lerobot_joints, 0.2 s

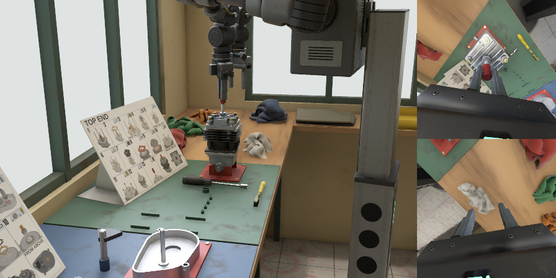R joints 106 40 -124 110 -64 4 -102, 489 -311 1083, 0 0 -100, 98 -20 0, 52. L joints 102 -3 -110 104 -67 7 -121, 426 -13 1098, 0 -1 -100, -67 75 0, 19. Torso joints 915. Base. Camera -250 1547 1435, 41 -87 -28, -91 -42 -1
{"right_j1.pos": 106.2, "right_j2.pos": 40.3, "right_j3.pos": -124.3, "right_j4.pos": 110.1, "right_j5.pos": -63.8, "right_j6.pos": 3.6, "right_j7.pos": -101.5, "right_grip.pos": 48, "left_j1.pos": 102.2, "left_j2.pos": -3.5, "left_j3.pos": -110.0, "left_j4.pos": 104.2, "left_j5.pos": -66.6, "left_j6.pos": 6.9, "left_j7.pos": -121.3, "left_grip.pos": 18, "t1.pos": 915.2, "forward.pos": 0.0, "left.pos": 0.0, "turn_left.pos": 0.0}

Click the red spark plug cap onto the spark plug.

{"right_j1.pos": 106.2, "right_j2.pos": 40.3, "right_j3.pos": -124.3, "right_j4.pos": 110.2, "right_j5.pos": -63.8, "right_j6.pos": 3.6, "right_j7.pos": -101.5, "right_grip.pos": 48, "left_j1.pos": 101.9, "left_j2.pos": -3.6, "left_j3.pos": -110.2, "left_j4.pos": 104.0, "left_j5.pos": -66.5, "left_j6.pos": 6.6, "left_j7.pos": -121.4, "left_grip.pos": 14, "t1.pos": 915.2, "forward.pos": 0.0, "left.pos": 0.0, "turn_left.pos": 0.0}
